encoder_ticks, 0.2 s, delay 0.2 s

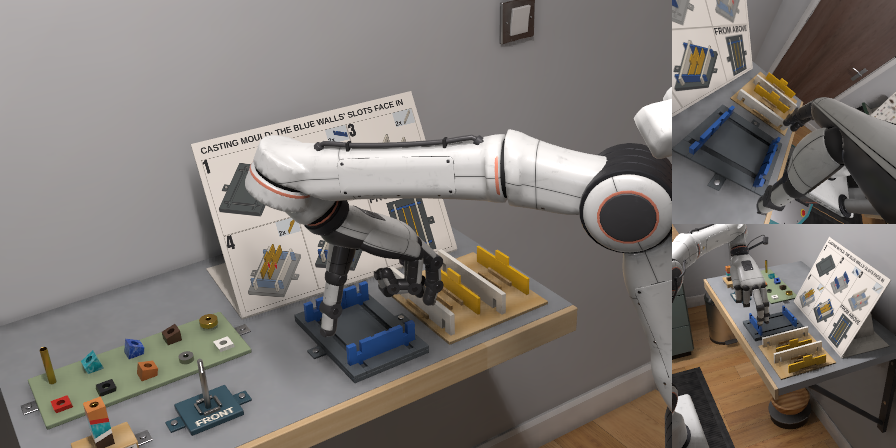R joints -43 15 80 -83 143 73, 471 225 94, -3 2 -100, -1 -100 -1, 136, tips 21 -16 175, 34 149 177, 9 149 178, -14 57 94, -30 56 84. Torso joints 311. Camera -462 752 803, 79 -40 -47, -48 -87 -8
1557,2224,2961,1106,3673,2883,136,21,-16,175,34,149,177,9,149,178,-14,57,94,-30,56,84,311

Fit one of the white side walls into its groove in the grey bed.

1608,2177,3022,1139,3602,2895,110,21,3,177,34,130,178,9,133,178,-14,57,93,-30,56,84,311
